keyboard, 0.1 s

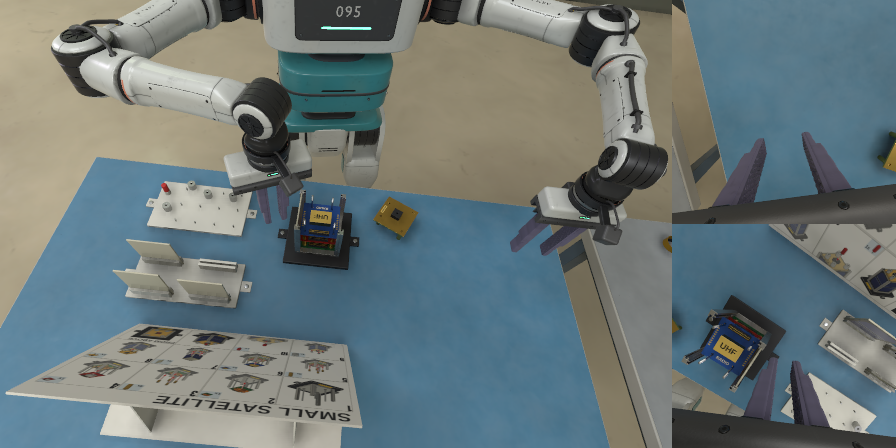R -70 590 369, 0 100 0, -93 0 -35, 20. L 451 614 333, 0 100 0, -100 0 8, 52. Base. Camera 1603, 7 86 51, 100 -8 0

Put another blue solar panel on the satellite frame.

R> a16 s14 q7
